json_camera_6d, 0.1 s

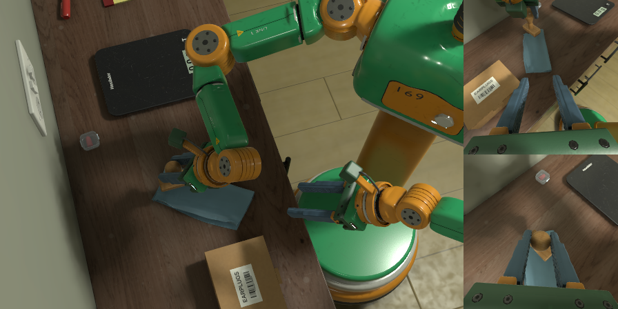R -111 27 1190, -54 5 84, 52 -77 38, 30. L 119 79 1123, -69 1 72, 40 -83 39, 40. Camera 1192, 1 -42 -91
{"right": {"position": [-0.111, 0.027, 1.190], "rotation": [-0.664, -0.640, -0.387, 0.520, -0.767, 0.376], "gripper": 0.030}, "left": {"position": [0.119, 0.079, 1.123], "rotation": [-0.602, -0.563, -0.567, 0.401, -0.827, 0.395], "gripper": 0.040}}

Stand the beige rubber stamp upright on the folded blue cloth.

{"right": {"position": [-0.073, 0.036, 1.195], "rotation": [-0.603, -0.720, -0.343, 0.640, -0.694, 0.331], "gripper": 0.000}, "left": {"position": [0.120, 0.079, 1.123], "rotation": [-0.601, -0.562, -0.568, 0.401, -0.827, 0.394], "gripper": 0.040}}
